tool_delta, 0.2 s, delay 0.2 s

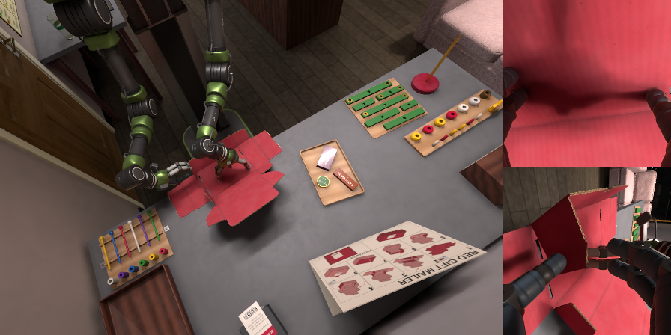R -384 940 421, 74 47 48, 37 -88 28, 39, tips 0 -29 146, 12 27 146, -12 27 146. L -199 1016 443, 3 99 -12, 96 1 29, 119, tips 0 68 145, 12 -71 145, -12 -66 147. Base. Camera 1813, -10 91 41, 99 11 0

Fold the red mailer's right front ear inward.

R519474477499497500506t500497500i500503500m500503500 L504501507499500501497t500499500i500505502m500501500 B500500500
